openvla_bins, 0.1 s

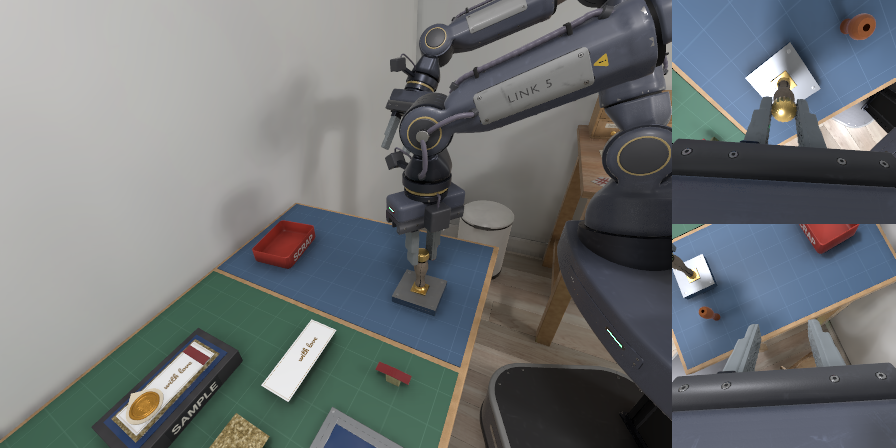R 138 -177 713, -35 92 17, -63 -37 68, 50. L 148 52 539, 11 82 56, 95 -26 20, 24. Base. Camera 456, -11 -83 -55

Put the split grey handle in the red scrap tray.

128 128 128 128 128 128 116 128 128 128 123 91 103 29 128 128 128
